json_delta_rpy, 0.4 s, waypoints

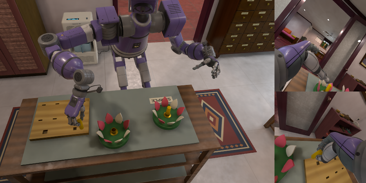R 501 -432 843, 1 0 -100, 69 -72 1, 14, tips 15 32 124, 24 61 125, 6 60 125, -10 43 56. L 436 254 945, 40 -91 -12, -86 -33 -38, 96, tips 15 12 123, 21 -106 124, 4 -106 125, -13 -107 122. Base. Camera 1055 -346 1612, -63 23 -74, 30 95 3

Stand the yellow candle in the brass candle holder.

{"right": {"position": {"x": 36.9, "y": 115.8, "z": 6.9}, "rotation": {"roll": 0.1, "pitch": 0.2, "yaw": 14.8}, "grip": 0.00, "thumb": {"thumb_x": 0.9, "thumb_y": 7.8, "thumb_z": -2.1}, "index": {"index_x": -0.7, "index_y": -4.5, "index_z": -1.4}, "middle": {"middle_x": -0.1, "middle_y": -3.8, "middle_z": -1.7}, "ring": {"ring_x": 0.0, "ring_y": -0.7, "ring_z": 0.6}}, "left": {"position": {"x": 0.3, "y": 0.0, "z": 0.2}}}
